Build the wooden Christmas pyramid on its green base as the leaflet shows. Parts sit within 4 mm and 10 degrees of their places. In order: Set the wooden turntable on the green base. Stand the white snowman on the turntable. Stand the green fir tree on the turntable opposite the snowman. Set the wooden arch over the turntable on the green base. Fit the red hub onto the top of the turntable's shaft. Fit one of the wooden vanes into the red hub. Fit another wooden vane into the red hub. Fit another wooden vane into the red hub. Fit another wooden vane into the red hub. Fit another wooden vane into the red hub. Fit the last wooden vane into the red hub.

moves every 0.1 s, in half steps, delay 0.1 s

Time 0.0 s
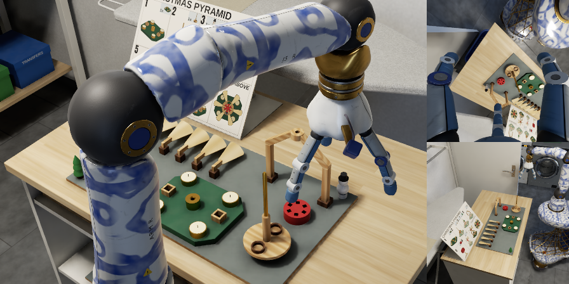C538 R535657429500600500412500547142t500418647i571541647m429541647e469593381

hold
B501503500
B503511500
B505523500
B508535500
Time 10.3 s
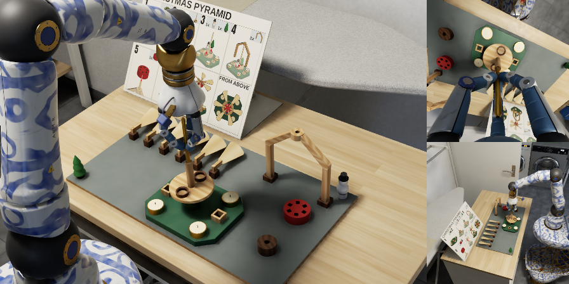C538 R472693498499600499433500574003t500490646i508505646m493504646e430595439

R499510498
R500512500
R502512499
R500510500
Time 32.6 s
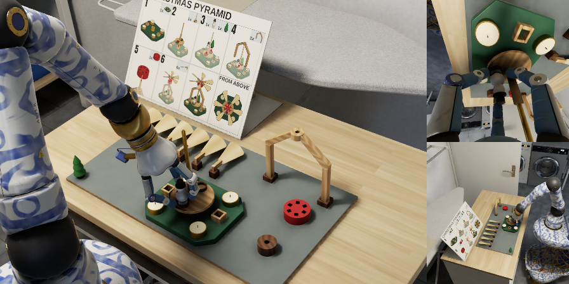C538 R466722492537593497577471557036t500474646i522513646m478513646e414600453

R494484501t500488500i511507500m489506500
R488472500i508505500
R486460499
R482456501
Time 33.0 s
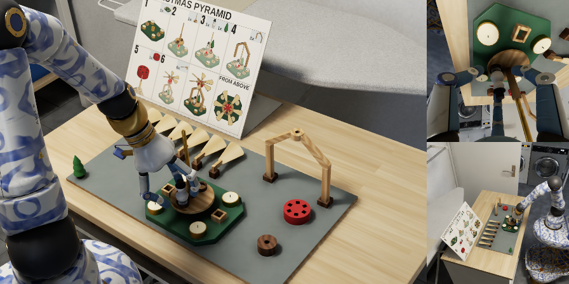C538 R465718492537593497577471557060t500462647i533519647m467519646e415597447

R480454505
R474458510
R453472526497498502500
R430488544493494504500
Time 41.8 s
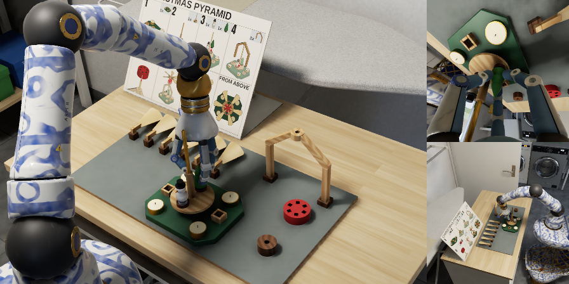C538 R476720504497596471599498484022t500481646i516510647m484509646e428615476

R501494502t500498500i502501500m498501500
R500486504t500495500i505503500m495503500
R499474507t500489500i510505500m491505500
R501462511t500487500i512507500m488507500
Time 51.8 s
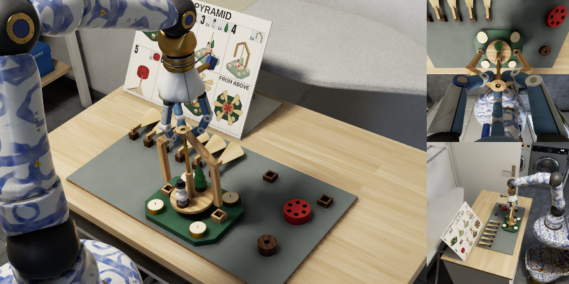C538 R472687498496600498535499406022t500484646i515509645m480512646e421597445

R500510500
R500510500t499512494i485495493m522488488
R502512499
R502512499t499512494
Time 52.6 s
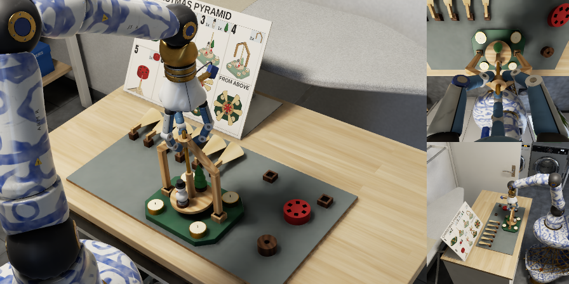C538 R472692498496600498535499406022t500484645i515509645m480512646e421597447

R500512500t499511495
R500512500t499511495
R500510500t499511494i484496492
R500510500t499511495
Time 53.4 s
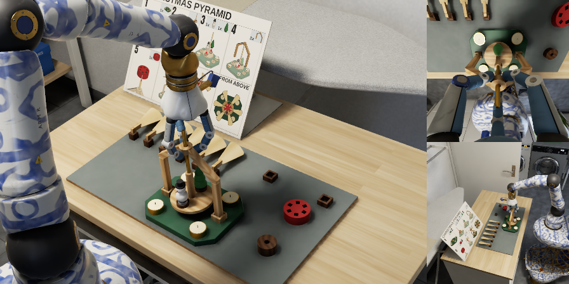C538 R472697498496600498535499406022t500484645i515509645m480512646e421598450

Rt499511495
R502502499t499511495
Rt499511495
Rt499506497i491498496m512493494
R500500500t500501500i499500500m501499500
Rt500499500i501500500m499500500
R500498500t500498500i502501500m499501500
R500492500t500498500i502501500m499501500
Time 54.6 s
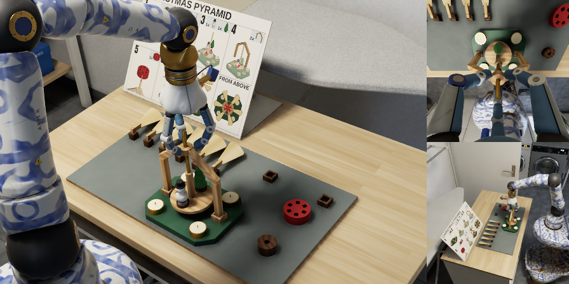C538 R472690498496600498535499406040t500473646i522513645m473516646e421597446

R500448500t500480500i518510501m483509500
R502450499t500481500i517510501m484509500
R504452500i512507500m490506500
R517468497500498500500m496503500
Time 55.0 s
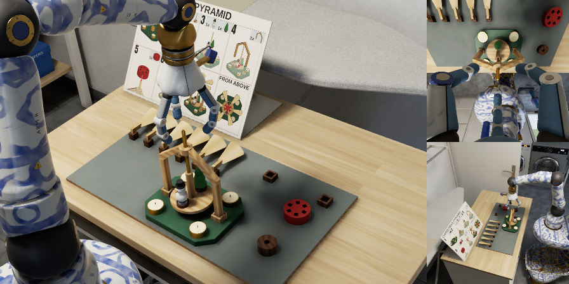C538 R473680498497600498535499406084t500450647i542524647m455526647e422595441

R540496494500490500500
R565524489500480500500m501500500
R582546486500464500500i501500500
R586558486502454499500
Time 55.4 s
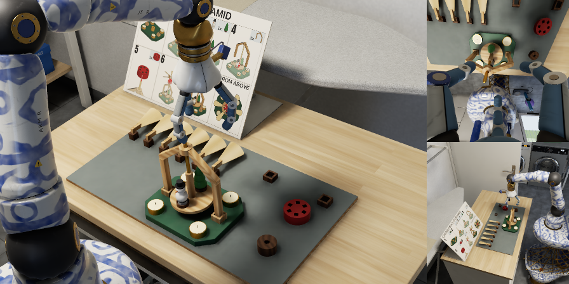C538 R485683496497600497548499412088t500448647i545526646m455526647e425598449

R586564486502450499500
R583566485502450499500
R582570486503450498500e552536549
R580572487503450498500
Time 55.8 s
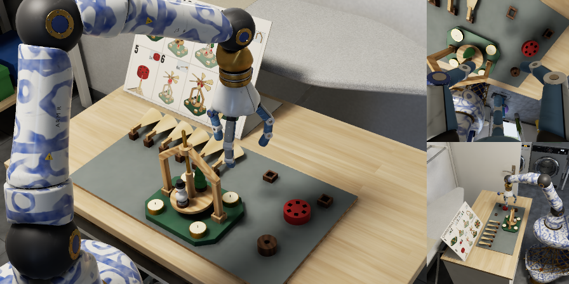C538 R502697493497600497576500435088t500448647i545526646m455526647e436605461

R577572486503450498500
R577574486503450498500
R574576488503450498500
R568576490503454498500
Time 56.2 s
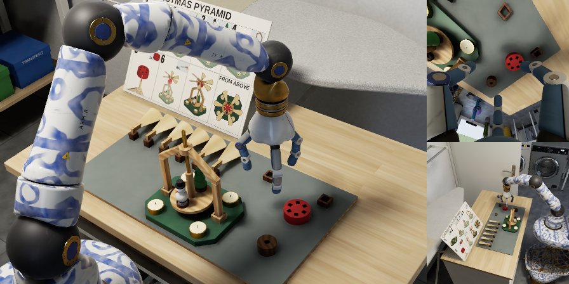C538 R518712490498600498594501466088t500448647i545526646m455526647e450614467

R557572491503464496500
R542560493501476497500
R523542496
R511524499502496499500
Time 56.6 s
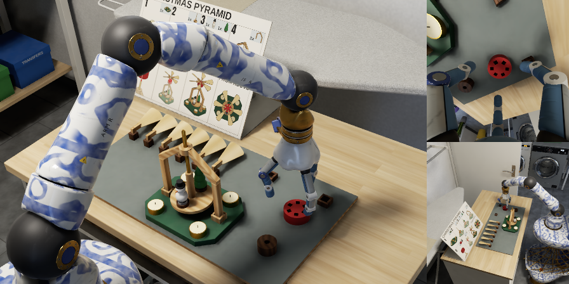C538 R528725489499600498599500484088t500448647i545526646m455526647e460622469

R503510501
hold
R500500500
hold
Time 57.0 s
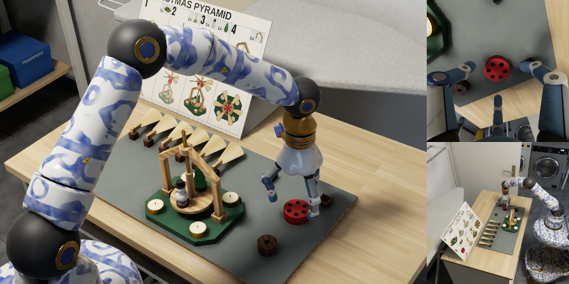C538 R528727489500600499599500485088t500448647i545526646m455526647e461623469

hold
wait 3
R498508501t500505500i495498500m504497500
R497520502502502499500t500511500i491495500m509494500
R497534502t500512500i490494500m510494500
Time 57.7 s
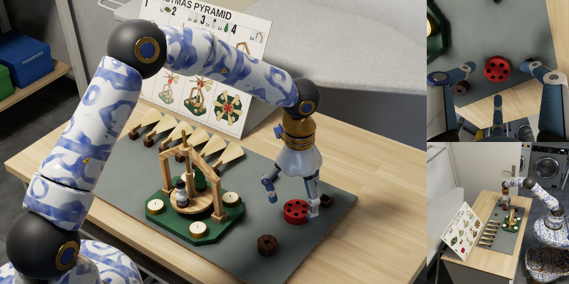C538 R528729489500600499599500484080t500452647i542524646m458524647e461623470

R497540499t500503500i495497500m505497500
R499534498t500501500i499499500
R500522500t500501500i499499500m501499500
R500510500t500508499i492496499m508495499
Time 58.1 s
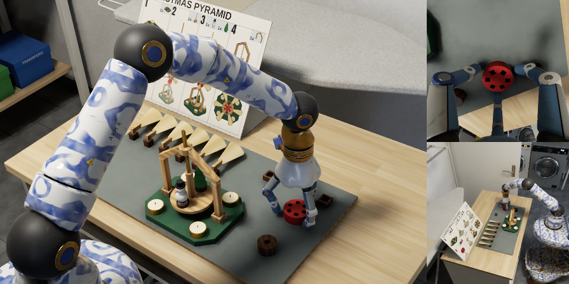C538 R527735489500600500599500484069t500458647i536521646m463521647e463626471

Rt500502500i498499500m502499500
Rt500504499i495498499m505498499
Rt500498500i502501500m498501500
Rt500502500i498499500m502499500
Rt500504501i497498501m504498501
Rm504498501
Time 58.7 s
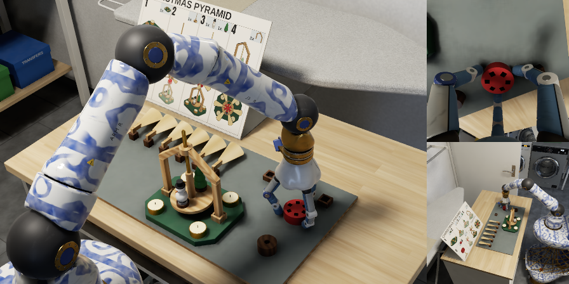C538 R527736489500600500599500484057t500463646i531518646m468518646e463626471

Rt500505500i497498500m504498500
Rt500503499i496498499m503498499
Rt500507497i490494496m510494496
Rt500512496i484490494m516491494
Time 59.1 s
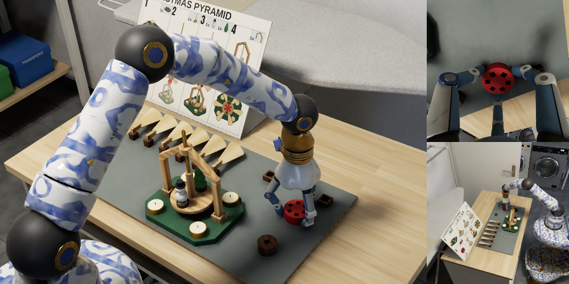C538 R527736489500600500599500484053t500465647i530518646m471517647e463626471

Rt500513496i484490494m516491494
hold
hold
R500486500
R498470501
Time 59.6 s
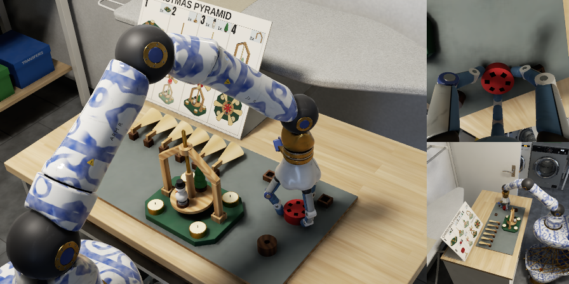C538 R527736489500600500599500484051t500466646i529517646m472516646e463626471

R494448501
R489430501
R479412503
R468400504
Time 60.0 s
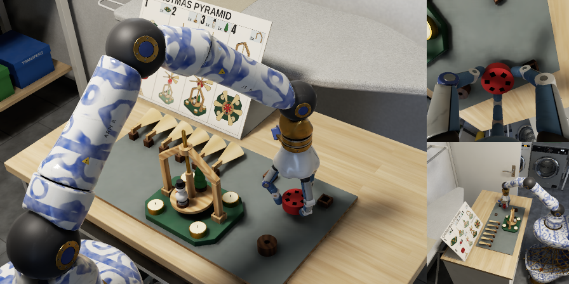C538 R526724489500600500599500484051t500466646i529517646m472516646e457619468

R458394507500498500500
R452396509
R448398509498498501500
R446400510
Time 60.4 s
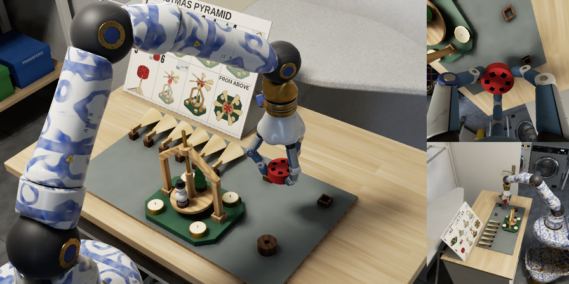C538 R517702491501600501599499485051t500466646i529517646m472516646e446607460

R441404510498498501500
R433410512498498501500i485489494
R421424515498498501500
R408442515498498501500
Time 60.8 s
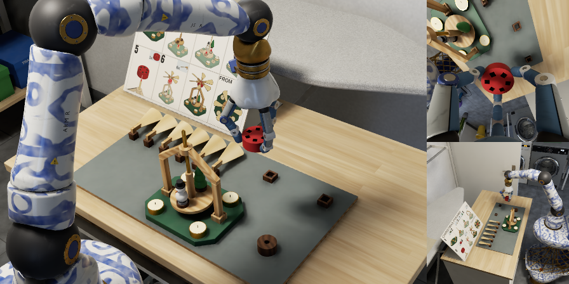C538 R504683493501600500599499486051t500466646i529517646m472516646e435600450

R397464517498498501500
R393480519498498501500
R401492516
R417500515
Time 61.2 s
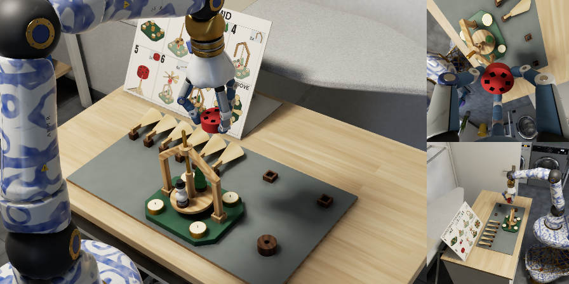C538 R483676496501600499599499487051t500466646i529517646m472516646e427595438

R443506509
R466510505499498503500
R488508502
hold
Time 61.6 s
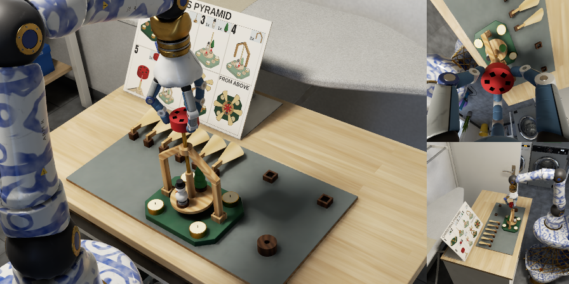C538 R472678498501600499599499488051t500466646i529517646m472516646e426594435

R500500500
hold
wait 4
R500502500
R499506498502496499500
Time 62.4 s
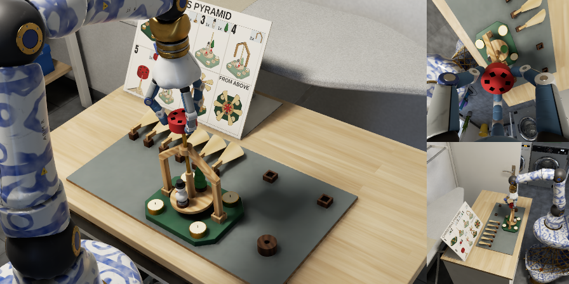C538 R472678498500600499599500488051t500466646i529517646m472516646e426594435

R500510496501494497500m516493494
R500510496501494497500
R498510497500496500500
R499510498
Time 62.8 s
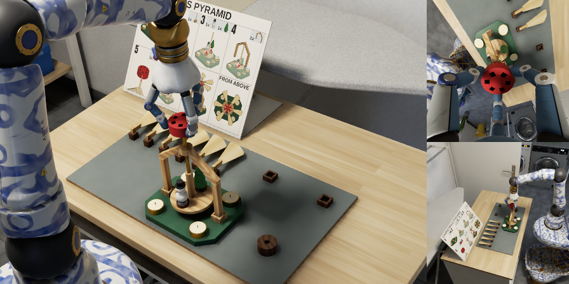C538 R472680497501600499600499492051t500466646i529517646m472517646e426594434

R500510500
R500512500
R500512500m514492495
R502512499
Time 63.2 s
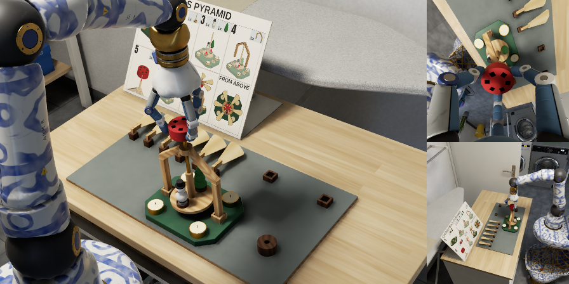C538 R472683497501600499600499492051t500466646i529517646m472517646e426594435

R502512499
R500510500
R500506500
R500500500
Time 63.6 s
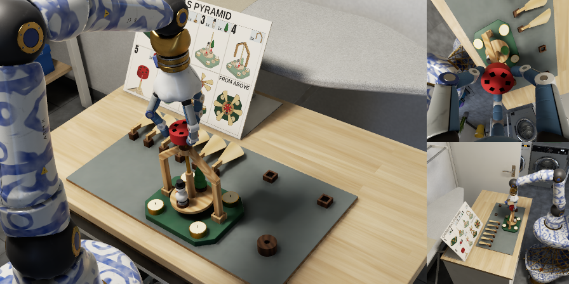C538 R472684497501600499600499492051t500466646i529517646m472516646e426594436

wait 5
R500498500t500510497i488492496m512494496
Rt500504499i495497499m505498499
R500498500t500499500i501500500m499500500
R500494500t500499500i501500500m499501500
R500482500t500498500i501501500m498501500
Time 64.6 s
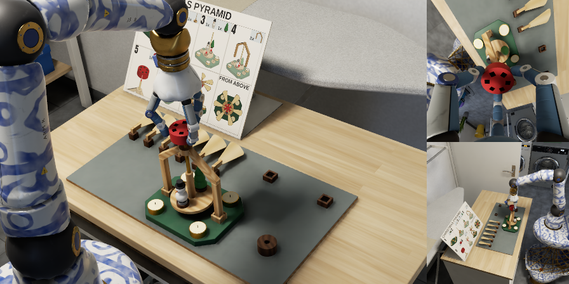C538 R472684497501600499600499492054t500464646i531518646m471517646e426594436

R500470500t500498500i502501500m498501500
R505464509500498500500t500495500i504502500m495503500
R510466522500492500500t500496500
R522482547499476503500i503502500
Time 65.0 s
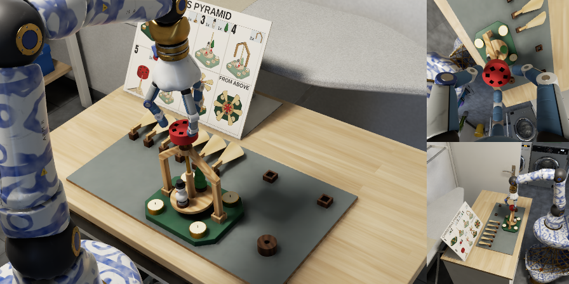C538 R473677499501600499600499495062t500460646i534519646m467519646e426594436

R533504571498458505500m498501500
R536532581499444507500
R532554574500438509500
R525572557500436509500
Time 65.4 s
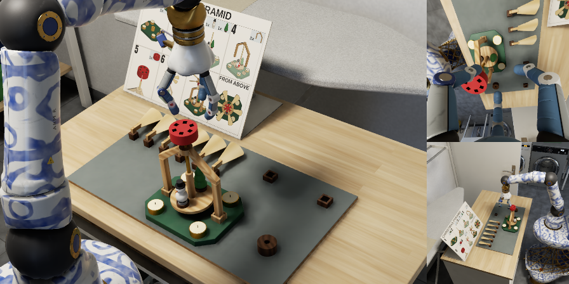C538 R479682514497600498595504530065t500459646i535520646m465520646e430601455

R520586544498436508500
R516592537497436506500
R516594532497440506500
R515600531497454504500
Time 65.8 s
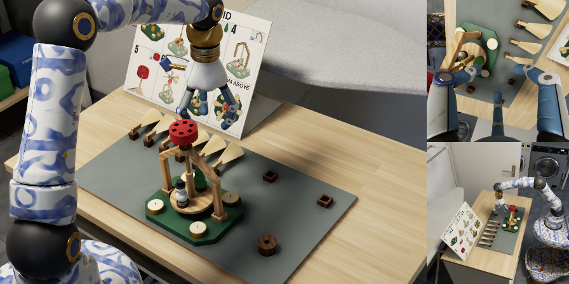C538 R483701522493599492572510569065t500459646i535520646m465520646e438611468

R513604527499472503500
R509598525500488500500
R507588517
R505564509
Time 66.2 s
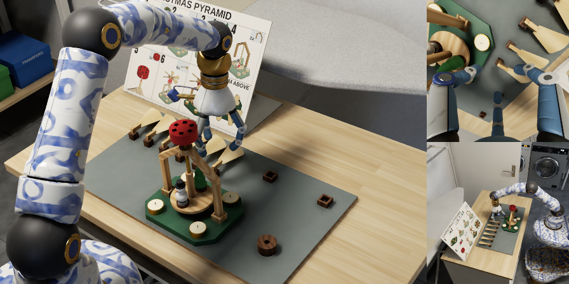C538 R485721527493599490562512577065t500459646i535520646m465520646e443621478

R502540503
R500518500
hold
hold
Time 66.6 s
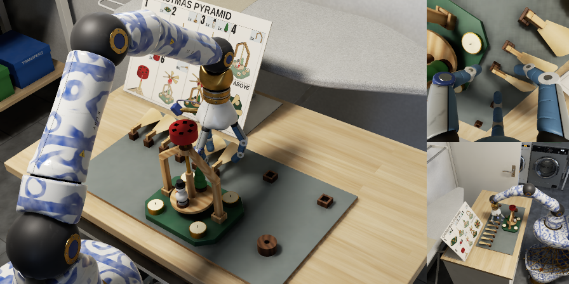C538 R485727528493599490563512577065t500459646i535520646m465520646e444623480

R500498500
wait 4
Rt500505500i496498500m504497500
Rt500511500i491495500m509495500
Rt500512500i490494500m510494500
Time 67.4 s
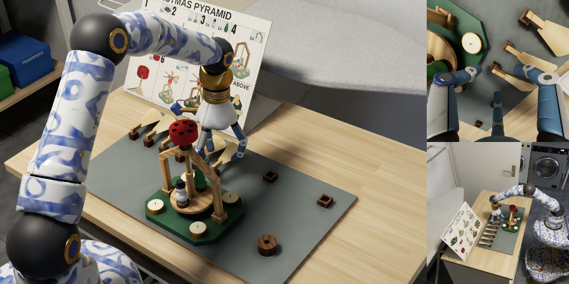C538 R485727528493599491563511577058t500464646i532519646m468518646e444623480

Rt500511500i490494500m510494500
Rt500502500i497498500m503498500
Rt500506498i492495497m508495497
Rt500502500i497499500m502499500
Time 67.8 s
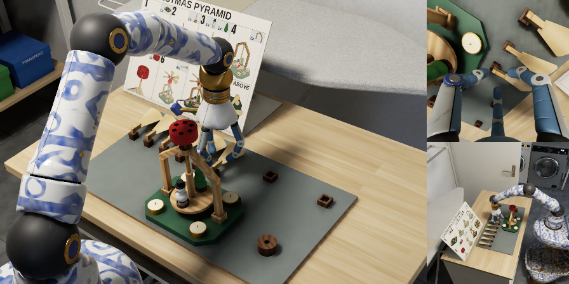C538 R485727528493599491563511577039t500473646i524514646m476513646e444623480

Rt500504499i495497499m505498499
Rt500499501i502501502m499501502
Rt500502500i498499500m502499500
Rt500506498i492495497m508495497
R500502500t500501500i498499500m502499500
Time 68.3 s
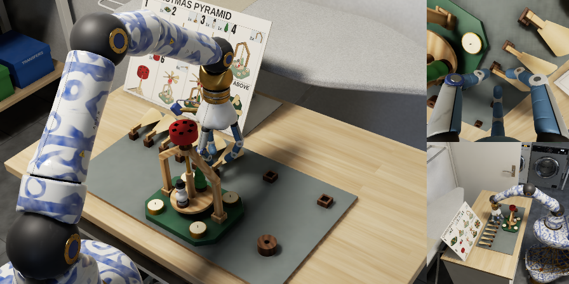C538 R485727528493599491563511577029t500477646i519511646m481511646e444623480

Rt500498501i502501501m498501501
R499504498503500501500
R499504498m496502501
R499506498
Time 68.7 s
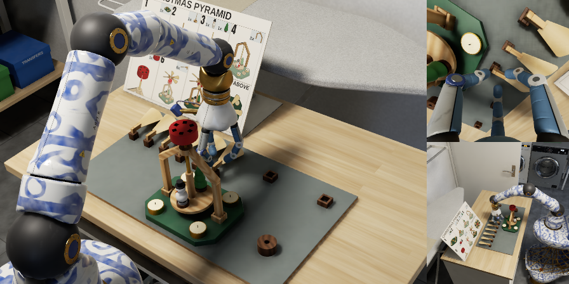C538 R485727528493599492563511577032t500475646i521512646m479512646e444623479

R500510500
R500516500
R500520500502500499500
R500520500
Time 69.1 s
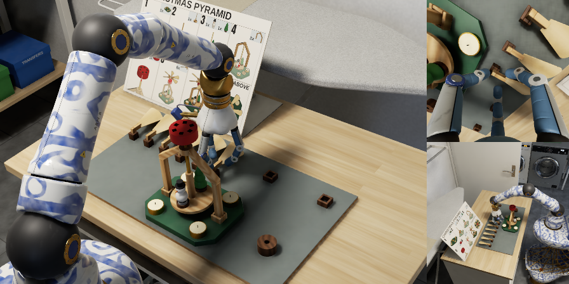C538 R485731528493599492563510577033t500475646i521512646m478512646e445624480

R499516498
hold
hold
hold
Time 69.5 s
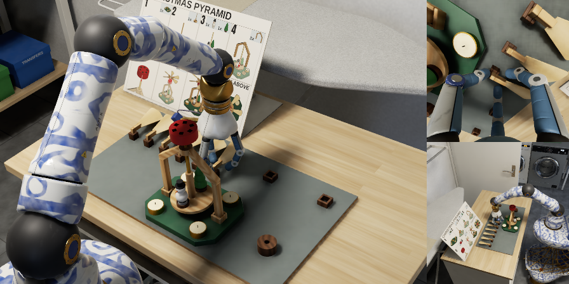C538 R485733527494600492563510577033t500475646i521512646m478512646e445625481

Ri496498501m504498501
Ri495497500m505497500
Ri495497499
Ri493496498m506496498
Ri494496498m506496498
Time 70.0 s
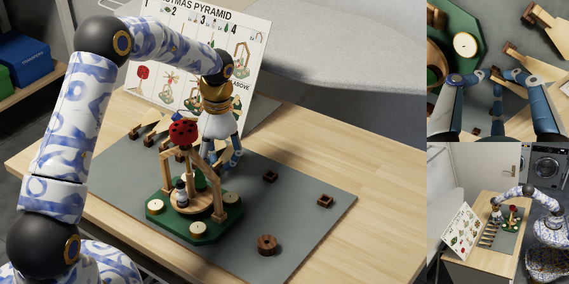C538 R485733527494600492563510577025t500475647i516509646m483510647e445625481

Ri494497498m506497498
Ri494497498m506497498
R500500500i494497498m506497498
Ri494497498m506497498
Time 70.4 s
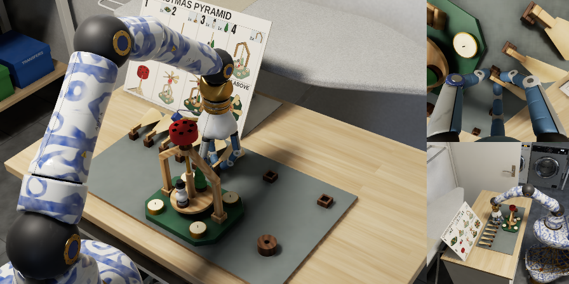C538 R485733527494600492563510577017t500475647i511506645m489506645e445625481

Rm506497498
Rm507498498
hold
Rm506499498
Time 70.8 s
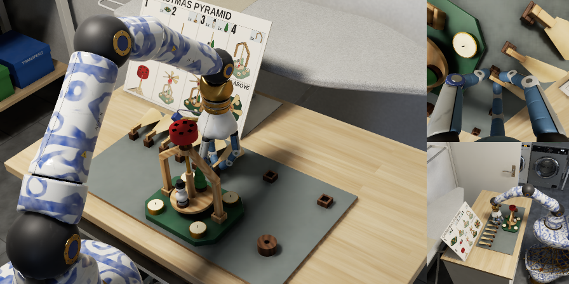C538 R485733528494600492563510577015t500475647i511505645m491505645e445625481

R501500502
R502496503
R501486502
R501472502
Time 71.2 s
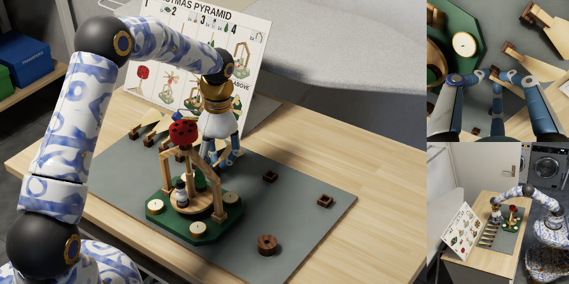C538 R485732528493599492563510577015t500475647i511505645m491504645e445625481

R500458500
R501444497500502500500
R499424494500508500500
R498406488500516500500e476460470
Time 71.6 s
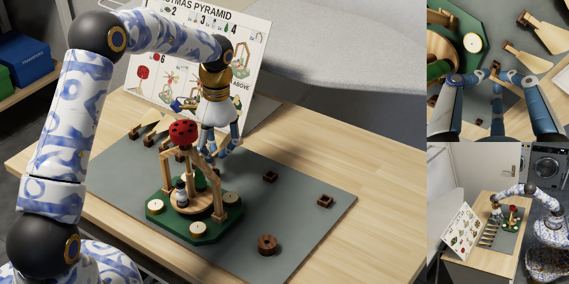C538 R485720527493600493564510576015t500475647i511505645m491504645e443620477

R495396480500522500500
R493394476500526500500
R493394472500528500500
R493394467499530498500
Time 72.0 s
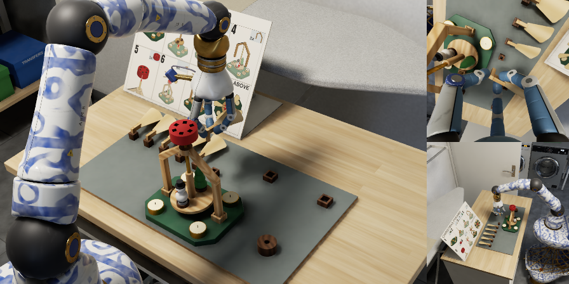C538 R484698523493600495577509563015t500475647i511505645m491504645e438610468

R489396460499530498500
R490400453501528497500
R486412442500528500500
R483426434500526500500
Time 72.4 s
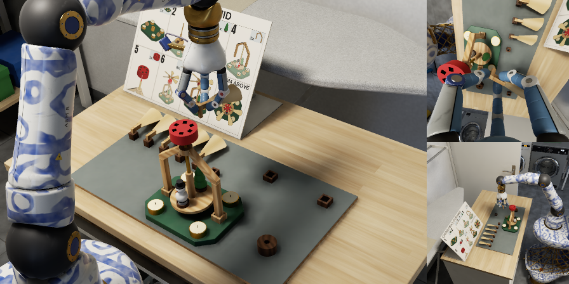C538 R482678513493600497589507546015t500475647i511505645m491504645e433601454

R485450433499520498500
R485472440497512499500
R490494462498506501500
R496508481
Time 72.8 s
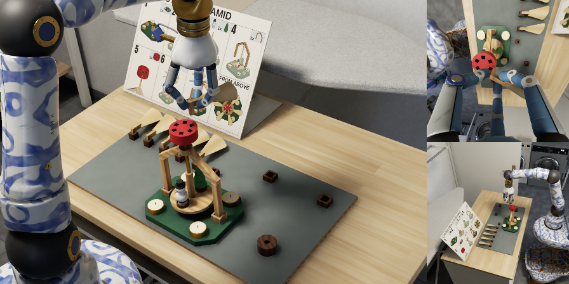C538 R479671501494600498593507536015t500475647i511505645m491504645e430596442

hold
R500504500
hold
hold
